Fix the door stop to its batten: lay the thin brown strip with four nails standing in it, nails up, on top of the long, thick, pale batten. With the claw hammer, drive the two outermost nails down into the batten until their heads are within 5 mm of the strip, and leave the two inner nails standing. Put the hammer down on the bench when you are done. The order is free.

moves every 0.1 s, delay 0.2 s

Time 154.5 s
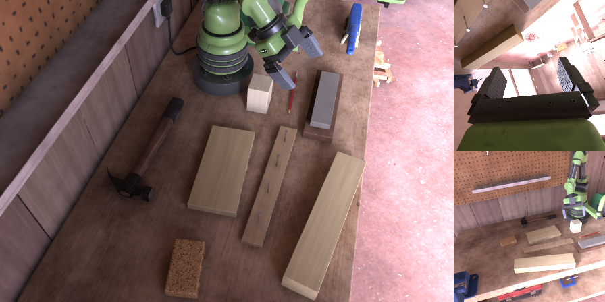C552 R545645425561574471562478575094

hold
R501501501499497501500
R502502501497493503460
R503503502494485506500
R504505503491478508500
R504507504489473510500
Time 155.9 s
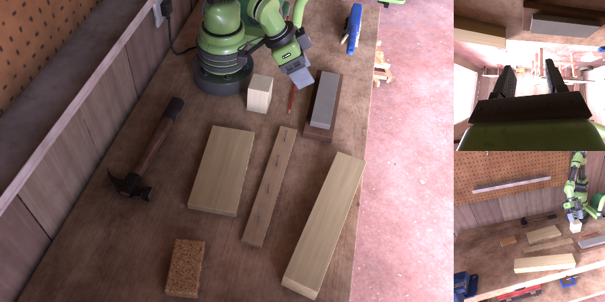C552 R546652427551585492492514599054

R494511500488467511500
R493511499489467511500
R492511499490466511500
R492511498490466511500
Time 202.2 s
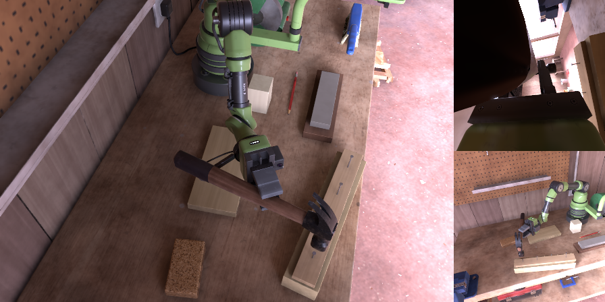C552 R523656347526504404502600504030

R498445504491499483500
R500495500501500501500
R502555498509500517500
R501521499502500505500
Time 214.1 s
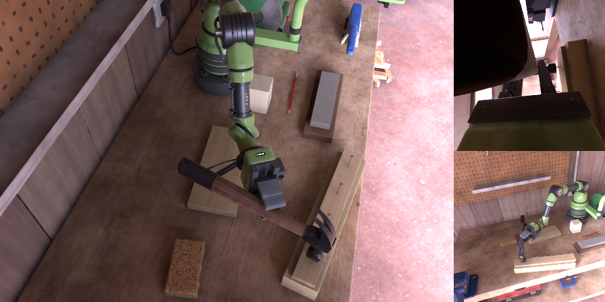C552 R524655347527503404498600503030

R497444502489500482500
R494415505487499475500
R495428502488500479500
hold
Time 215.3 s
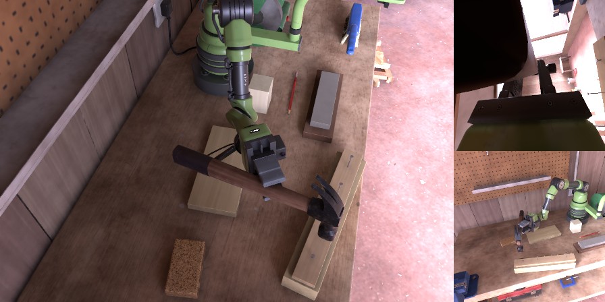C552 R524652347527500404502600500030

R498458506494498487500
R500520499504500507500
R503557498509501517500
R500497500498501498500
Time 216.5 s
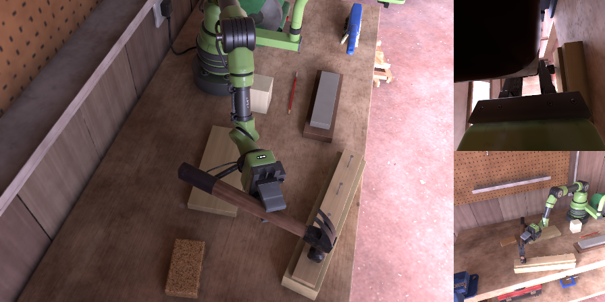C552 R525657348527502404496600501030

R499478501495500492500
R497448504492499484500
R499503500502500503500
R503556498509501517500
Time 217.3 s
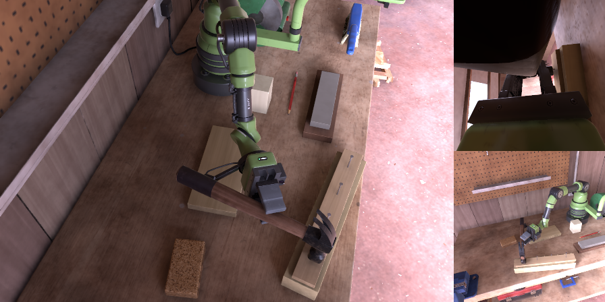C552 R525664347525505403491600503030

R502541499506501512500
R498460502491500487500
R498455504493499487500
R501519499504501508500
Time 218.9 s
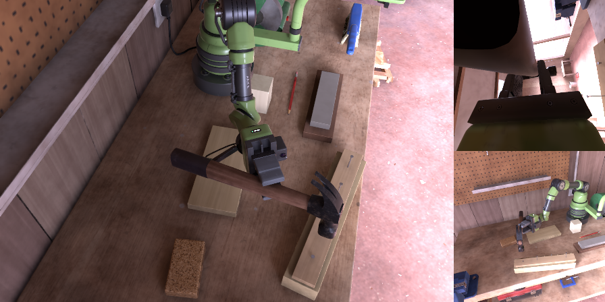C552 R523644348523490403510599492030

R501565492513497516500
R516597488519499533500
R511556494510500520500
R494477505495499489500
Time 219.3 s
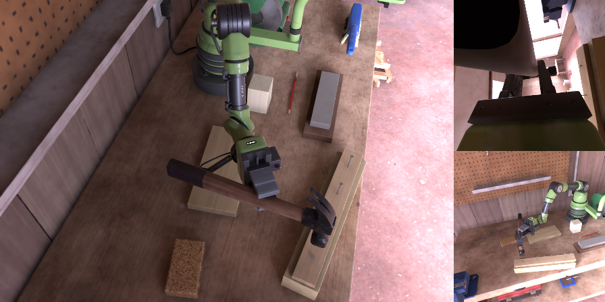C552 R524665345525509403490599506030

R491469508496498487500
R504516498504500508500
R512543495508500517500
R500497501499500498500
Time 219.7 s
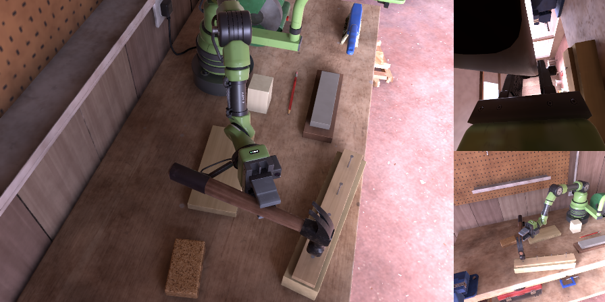C552 R523660346526505404497600504030

R489459508493498482500
R497493503501499499500
R511540495507500517500
R506521498503500508500
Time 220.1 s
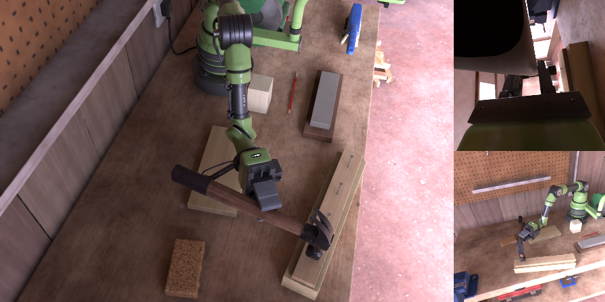C552 R523661346526506404496600505030

R491461506491499482500
R492475507497499490500
R507527496506500513500
R511539495507500516500
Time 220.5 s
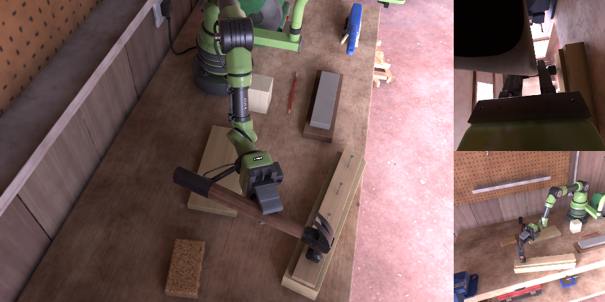C552 R522659347527502404500600502030

R496482503496500492500
R489462509494499484500
R500504501502500503500
R512542494508500517500
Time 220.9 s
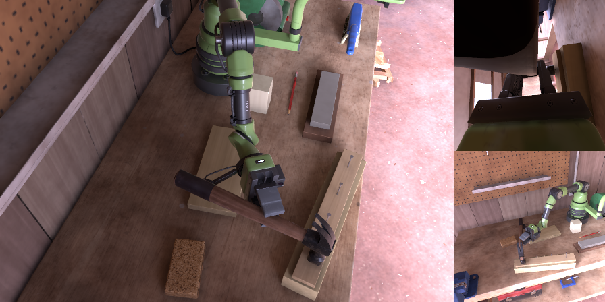C552 R522659347527503404499600503030

R503507499500499502500
R489459507492499482500
R495488504500499496500
R510536495507500516500
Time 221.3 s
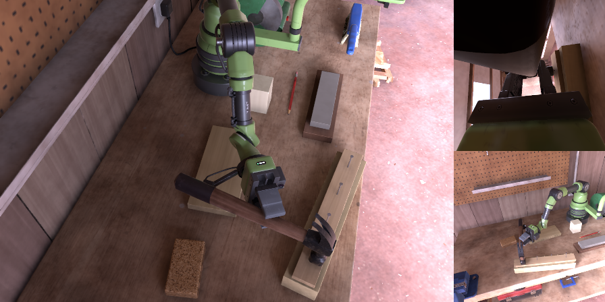C552 R523663346527506404496600505030

R507524497504500510500
R491463506492499484500
R492475507497499490500
R506527496506500513500
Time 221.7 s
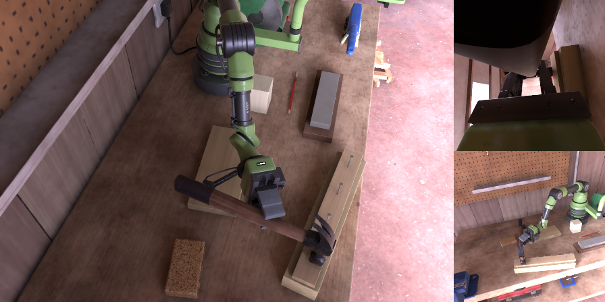C552 R524664346527507404494600505030

R510537495506500515500
R496482503495499492500
R489462509494498484500
R500504500503500503500
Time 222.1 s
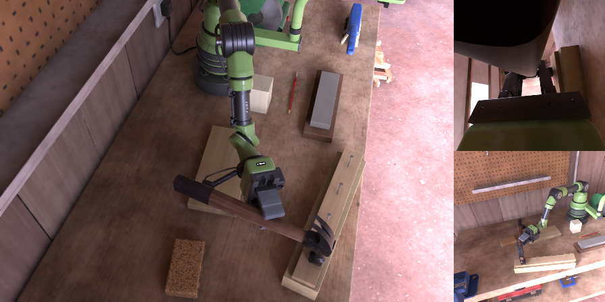C552 R523664346527506404495600505030

R511541494508500517500
R503507500500500502500
R490459508492499482500
R495488504499500496500
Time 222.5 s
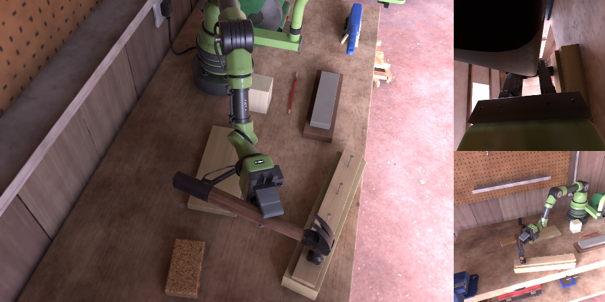C552 R525667345527508404491599506031

R509536494507500516500
R506524497504500509500
R490459506491499483500
R483437512490498475500
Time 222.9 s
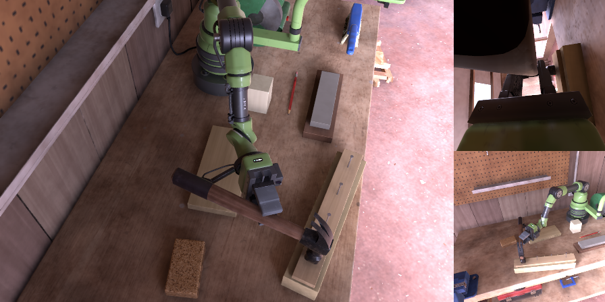C552 R524667345526508404490599506031

R485445507491499479500
hold
R498489501
hold
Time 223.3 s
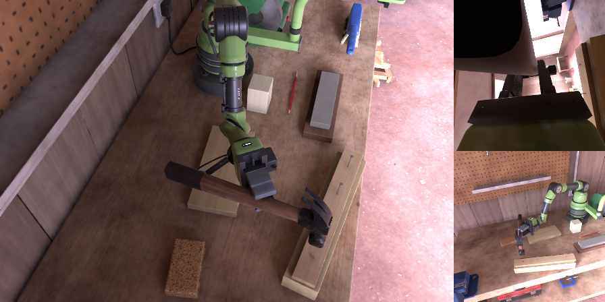C552 R520652348528494404512599498030

hold
R507553496508500517500
R513591494514500530500
R511543497506499514500
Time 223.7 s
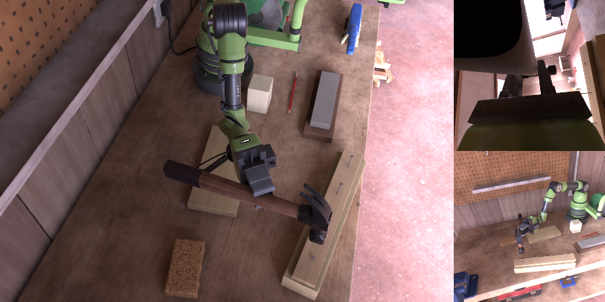C552 R520654347528497404509600499030

R504454502492499485500
R501466504497499490500
R502534498505500512500
R502550499507500516500
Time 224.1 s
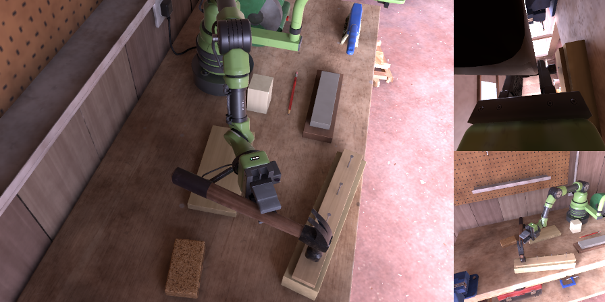C552 R523657347528500404504600501030

R499480501496499492500
R498450505493498483500
R500504500502499503500
R502555498508500518500
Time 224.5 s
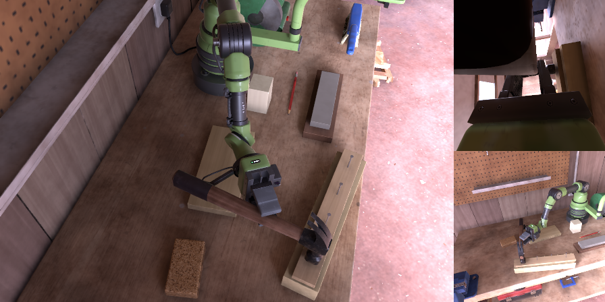C552 R523658347529500404504600502030

R501513500501500504500
R498445503490500481500
R499477503498500494500
R501544498507500516500
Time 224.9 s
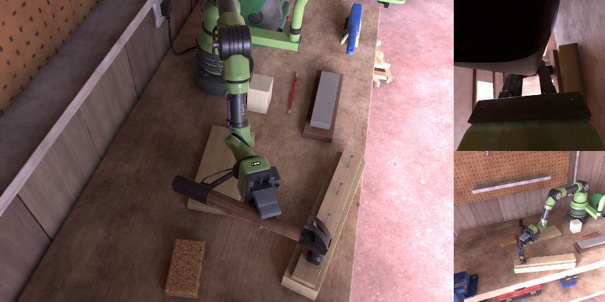C552 R523659347529501404503600502030

R502540499506500513500
R498462501493499486500
R499456504495499486500
R500519499504500508500
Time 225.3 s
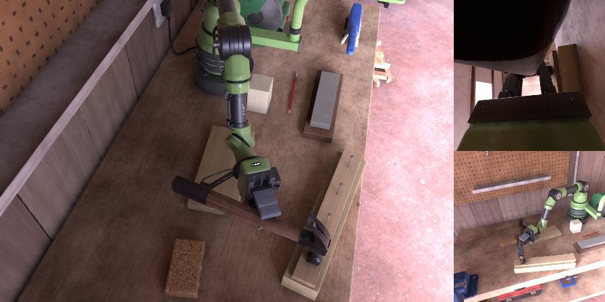C552 R523661347529502404502600502030

R502554499509500519500
R500497501499500499500
R498428504489499476500
R497420504489499475500
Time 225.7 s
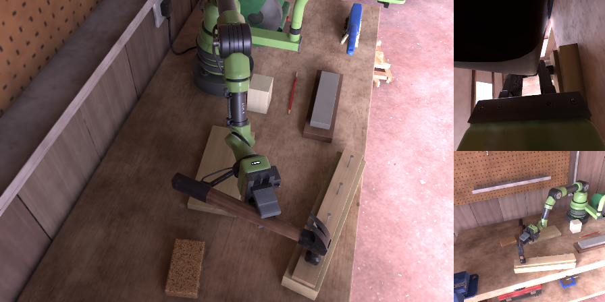C552 R523667346528505404495600504030

R497445501
hold
hold
hold
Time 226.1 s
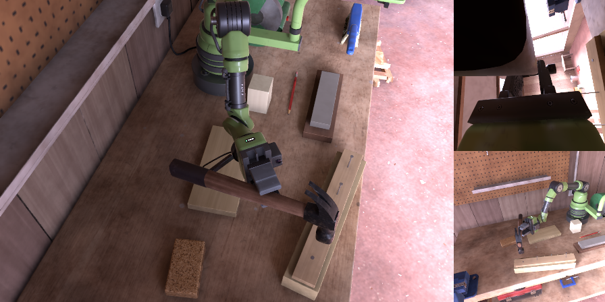C552 R523648347528492404516599496030

R493499500502501495500
R485502500506503492500
R474505500511506486500
R466508501515509482500
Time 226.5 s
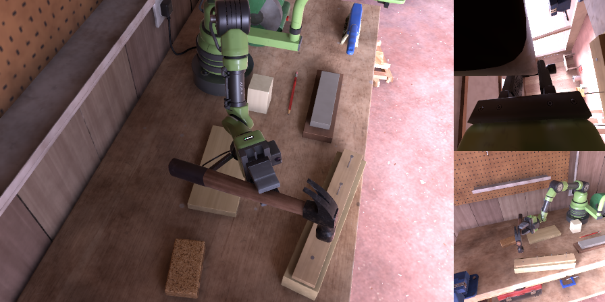C552 R521648347527493404519598498030

R460511503517511478500
R458513506518512477500
R459514509518512476500
R460515511518513476500
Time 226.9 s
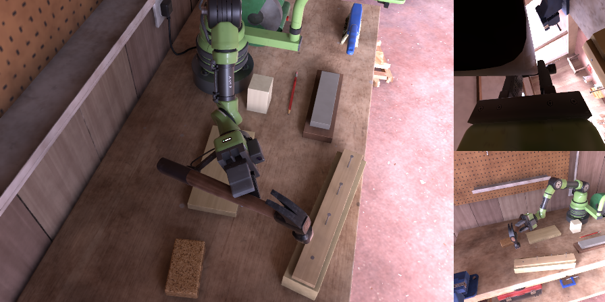C552 R509652348516507402540591513030

R462515514518514476500
R463515516517515476500
R464516519517515476500
R466516521516516476500
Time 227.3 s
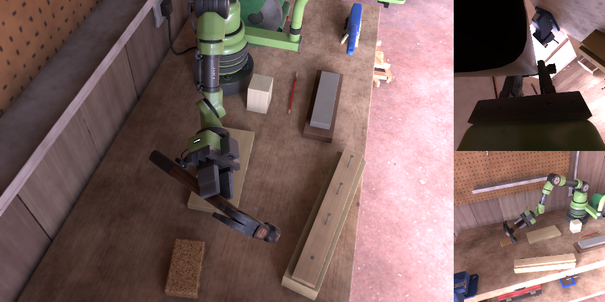C552 R496657352505526404565572523030

R468517523516517476500
R470516525515517476500
R472517527515518477500
R474516529514519478500
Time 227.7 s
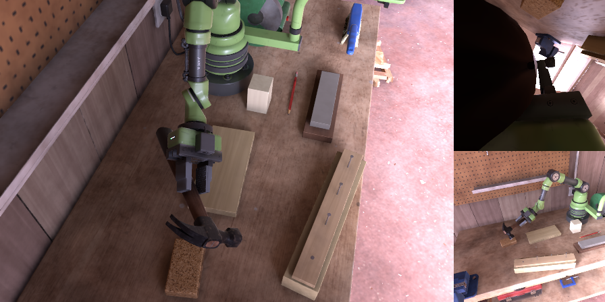C552 R484664361496547412587544520030

R476516531514520478500
R477516533514520479500
R479517536514520479500
R480519537514520480500
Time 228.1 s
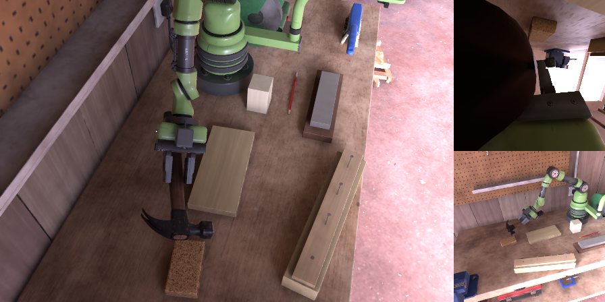C552 R476669371491563423598519504030

R484527534513519483500
R487536529511516486500
R492538520507511491500
R496535511
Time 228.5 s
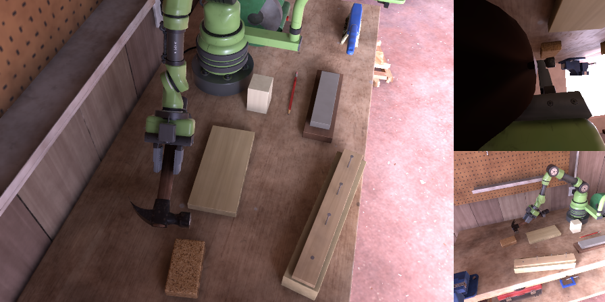C552 R471677381489575435599503487030

R499529504
R500525501
R500522500
R500522501
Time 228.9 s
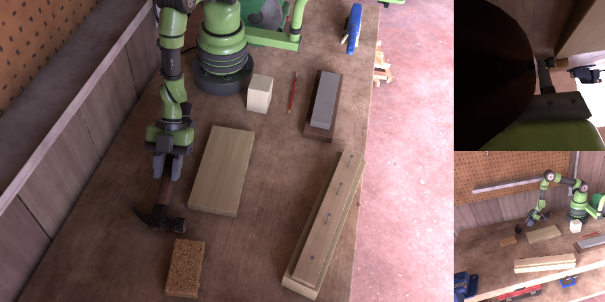C552 R470689384489577437598499482030

R500515500
R500509500502500501522
hold
hold
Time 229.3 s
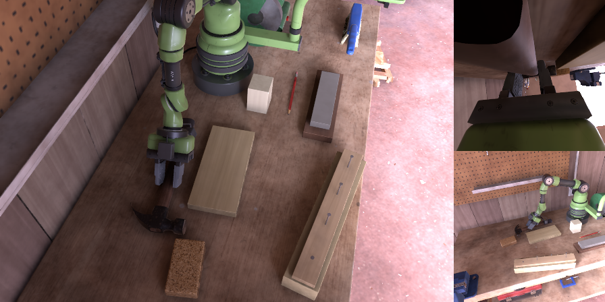C552 R470693384490577437598499482042

hold
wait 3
R500501500
hold
R500502501
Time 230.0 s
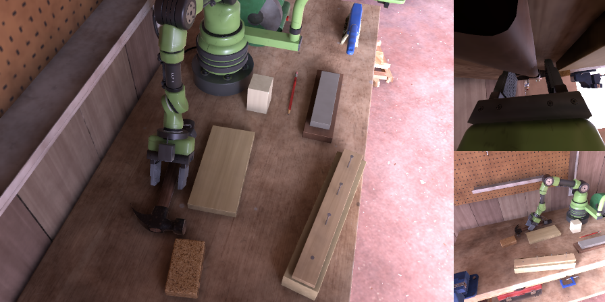C552 R470694384489578438598499482052

hold
hold
R500500500
hold
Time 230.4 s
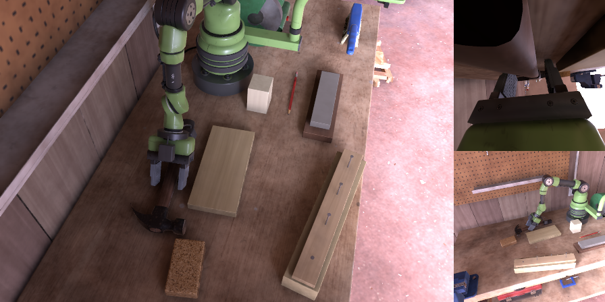C552 R470694384489578438598499482052

hold
R501497507497500501500
R502496514494500502500
R503498519492501502500
R503502519492501502500
R502503514494500501500
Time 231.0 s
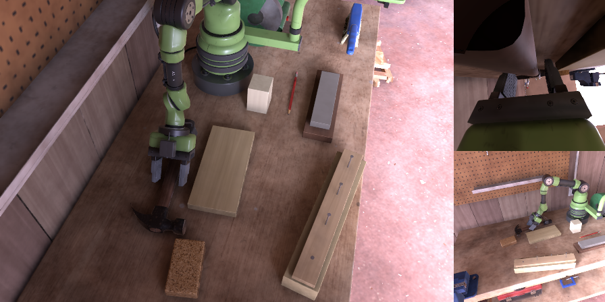C552 R470694387488574434598500482052

hold
hold
hold
hold
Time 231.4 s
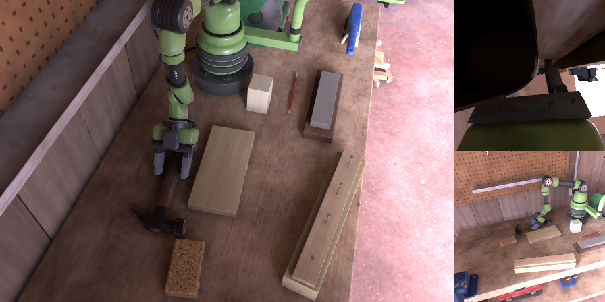C552 R471694391487571430598500482052

R500500500500500500460
R500500500500500500460
R500500500500500500460
R500500500500500500469
hold
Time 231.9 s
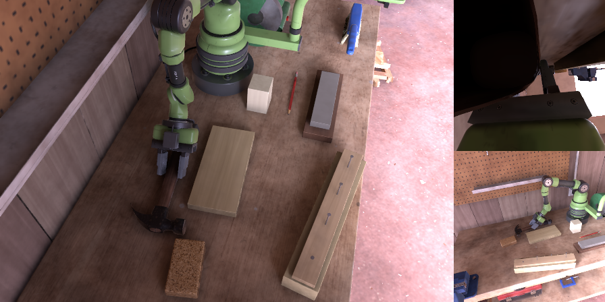C552 R471694391487571430598500482031

hold
R500490500
R501478499
R504462494497497502500
R510453488494492504500
R518450480487485508500
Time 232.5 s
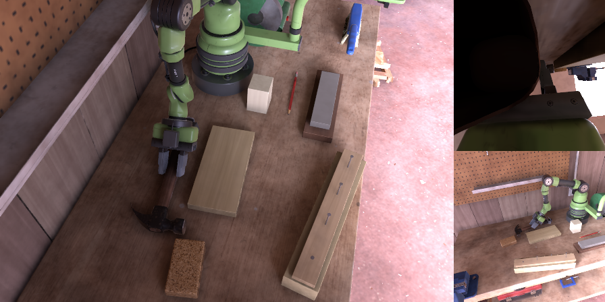C552 R471689391488572432598500482032

R526456474484480510500
R532464471482477512500
R535469471481476513500
R538471474480475513500
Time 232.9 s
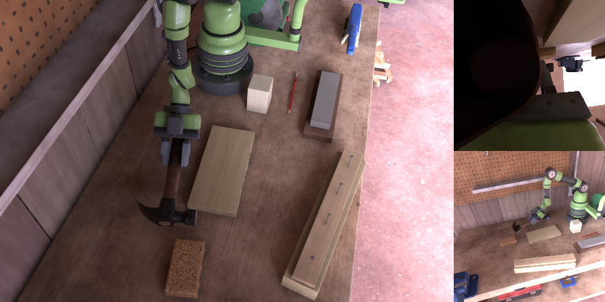C552 R479675383496561421600509502031

R540471477479475512500
R541470480479476512500
R542470483479476512500
R542470486479477512500
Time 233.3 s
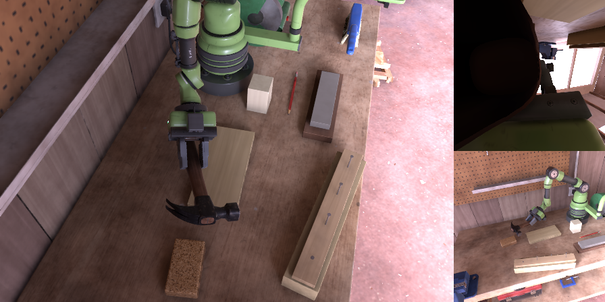C552 R491666375513543411593526526031

R542471489478477512500
R543471493478477512500
R542472496478478511500
R542472500477478511500
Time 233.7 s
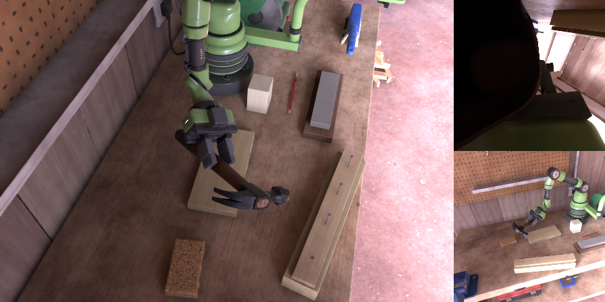C552 R505657371533526409578547541031

R541473502477479511500
R540474505476479511500
R538475508476480511500
R537477511476480511500
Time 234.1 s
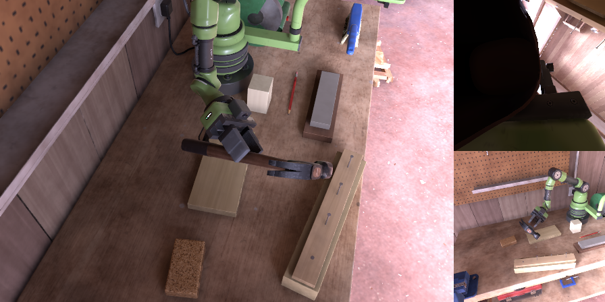C552 R517649371551511415561566545031

R535478513476481510500
R533480514475481510500
R530482516475481510500
R527484517475482510500
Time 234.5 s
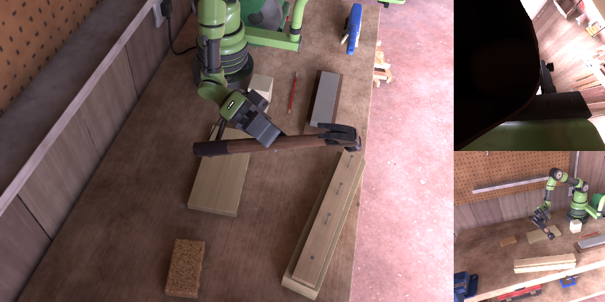C552 R531641376571497430538586535031

R523486518476484509500
R518489515480487507500
R513492512485490505500
R507495507491494502500
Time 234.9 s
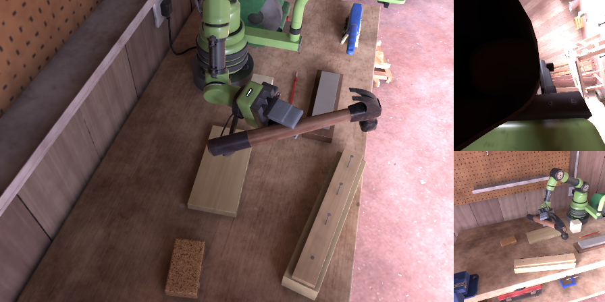C552 R538637381583491445522596518031

hold
R501498501
hold
R500499500500500497500
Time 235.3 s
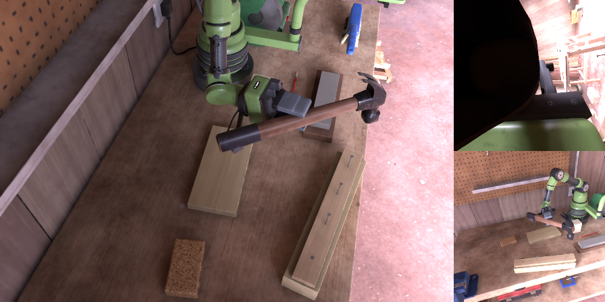C552 R541636383587490452517598509031

hold
hold
hold
R502562499493500519500
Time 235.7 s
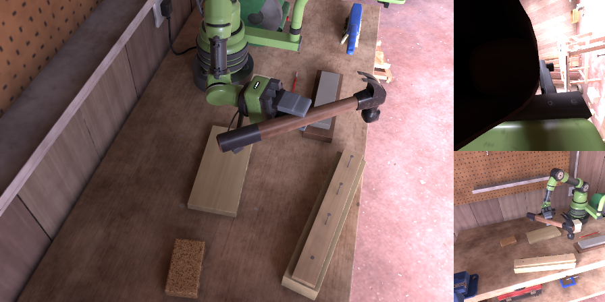C552 R541636383587489452518598509031

R502612499488500535500
R501560501492499517500
R498463504502498484500
R499474503502498491500
